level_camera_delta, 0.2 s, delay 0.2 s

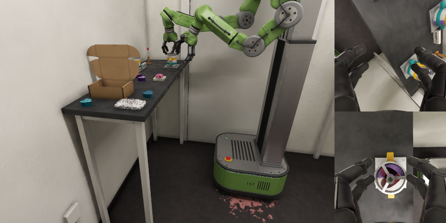R 29 209 1412, 11 90 43, 97 0 -24, 59, tips 18 -38 147, 18 38 147, -18 39 146, -18 -39 146. L 74 201 1187, -43 86 27, -62 -51 60, 85, tips 18 51 147, 18 -51 147, -18 -50 147, -18 50 147. Base. Camera 1115, -1 43 90, 100 3 0

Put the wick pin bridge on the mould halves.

R500504501500500500502t500498500i500502500m500487498r500513499 L500500500500500500501t500500500i500500500m500500500r500500500 B500500500
